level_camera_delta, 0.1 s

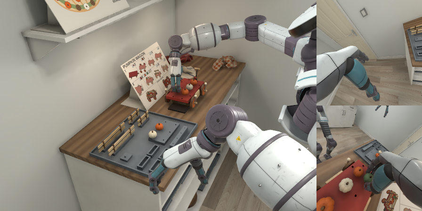R 67 777 1428, 2 100 -1, -24 0 -97, 32, tips 21 32 153, 34 84 155, 9 84 154. L 28 629 575, -1 100 0, 100 1 8, 119, tips 21 14 152, 30 -130 154, 6 -130 154. Base. Camera 897, -3 53 85, 100 6 0

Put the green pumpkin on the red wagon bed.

R500503500500500500484t500512497i499494499m500494498 L500500500 B500500500
